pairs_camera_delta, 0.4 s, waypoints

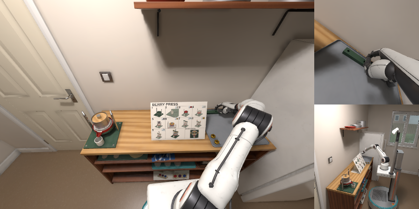R 600 101 1012, 1 71 70, -3 -70 71, 0, tips 46 110 134, 41 155 173, 8 57 90, -14 53 83, -31 54 78. Base. Camera 775, 0 -76 -65

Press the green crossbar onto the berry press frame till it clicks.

position x=+0 y=-22 z=-18 rotation rx=-0.1 ry=-0.1 rz=+0.0 thumb thumb_x=+0 thumb_y=+0 thumb_z=+0 index index_x=+0 index_y=+1 index_z=+0 middle middle_x=+0 middle_y=+0 middle_z=+0 ring ring_x=+0 ring_y=+0 ring_z=+0 little little_x=+0 little_y=+0 little_z=+0 | base forward=+0 left=+0 turn_left=+0.0
